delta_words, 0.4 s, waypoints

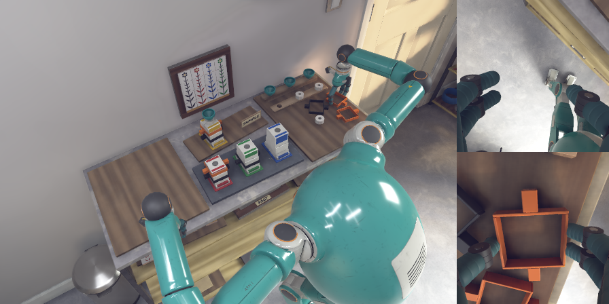R 412 1085 1192, 1 100 0, 74 0 68, 66, tips 0 -43 145, 12 41 147, -12 41 147. L -231 936 422, 0 100 0, 40 0 92, 70, tips 0 45 145, 12 -43 147, -12 -43 147. Base. Camera 1117, -6 77 64, 100 8 0

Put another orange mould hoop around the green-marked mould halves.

R left 6 up 23 near 5 tipaway 1 close 15t500526495i500480497m500479497 L right 0 tipaway 0 open 1t500501500i500500500m500500500 B500500501
